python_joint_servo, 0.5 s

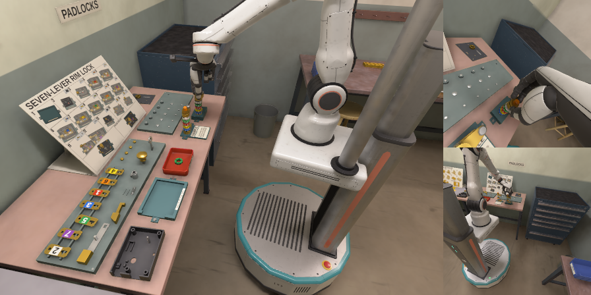R joints -14 6 120 -66 61 88, 571 -7 947, 3 -2 -100, 50 -86 3, 20, tips 21 47 176, 34 88 178, 9 87 177, -14 58 81, -31 58 73. Torso joints 476. Base. Camera 142 845 1443, 26 -72 -65, -93 -36 3
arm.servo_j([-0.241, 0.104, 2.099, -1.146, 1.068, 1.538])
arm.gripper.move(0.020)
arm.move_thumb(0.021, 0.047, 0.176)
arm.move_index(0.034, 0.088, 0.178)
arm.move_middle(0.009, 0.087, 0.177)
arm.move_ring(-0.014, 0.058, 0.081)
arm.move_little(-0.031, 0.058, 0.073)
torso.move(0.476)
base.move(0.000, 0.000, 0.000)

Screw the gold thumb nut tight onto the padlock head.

arm.servo_j([-0.225, 0.463, 1.607, -1.099, 1.890, 1.818])
arm.gripper.move(0.005)
arm.move_thumb(0.022, 0.056, 0.174)
arm.move_index(0.033, 0.083, 0.177)
arm.move_middle(0.009, 0.083, 0.176)
arm.move_ring(-0.015, 0.061, 0.080)
arm.move_little(-0.030, 0.059, 0.072)
